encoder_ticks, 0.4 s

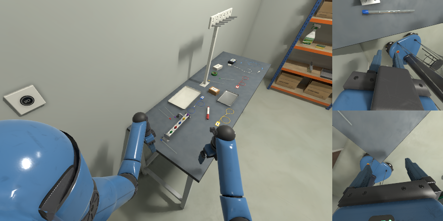R joints -26 26 86 3 -109 165, 538 16 142, 3 7 -100, 67 -74 -3, 94. L joints 23 16 86 14 -110 -51, 489 338 68, -4 -27 -96, -51 -82 25, 34. Torso joints 725. Base. Head 28 44. Camera 103 38 855, 63 33 -70, 47 -88 0
1757,2346,3024,2082,808,3924,94,2315,2235,3024,2208,794,1472,34,725,0,0,2048,2365,2554

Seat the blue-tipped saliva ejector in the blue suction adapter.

1757,2346,3024,2083,808,3924,94,2288,2333,2881,2260,802,1985,34,725,0,0,2048,2365,2554
